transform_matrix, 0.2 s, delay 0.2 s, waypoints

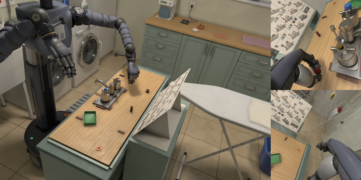R 529 -305 1259, 0 0 -100, 100 0 0, 96, tips 15 -12 123, 21 106 124, 4 106 125, -13 107 122, -28 104 102. L 550 237 937, 0 0 -100, -81 59 0, 14, tips 15 -32 124, 24 -61 126, 6 -61 125, -10 -41 59, -22 -40 54. Base. Camera 1193 -858 1774, -39 72 -58, 83 55 12
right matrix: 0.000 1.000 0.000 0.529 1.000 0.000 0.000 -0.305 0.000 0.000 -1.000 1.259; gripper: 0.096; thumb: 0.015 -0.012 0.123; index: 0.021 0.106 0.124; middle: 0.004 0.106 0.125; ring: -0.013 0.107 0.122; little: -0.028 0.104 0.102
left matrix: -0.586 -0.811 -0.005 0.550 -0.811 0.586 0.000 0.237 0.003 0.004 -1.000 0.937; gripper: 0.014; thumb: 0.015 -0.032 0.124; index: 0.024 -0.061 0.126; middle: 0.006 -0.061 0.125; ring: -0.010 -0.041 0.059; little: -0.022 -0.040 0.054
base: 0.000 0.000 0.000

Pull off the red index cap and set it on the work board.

right matrix: 0.000 1.000 0.000 0.530 1.000 0.000 0.000 -0.305 0.000 0.000 -1.000 1.259
left matrix: -0.580 -0.815 -0.005 0.558 -0.815 0.580 -0.003 0.252 0.005 0.002 -1.000 0.901; gripper: 0.000; thumb: 0.015 -0.038 0.123; index: 0.023 -0.058 0.124; middle: 0.006 -0.058 0.124; ring: -0.010 -0.042 0.058; little: -0.021 -0.040 0.053
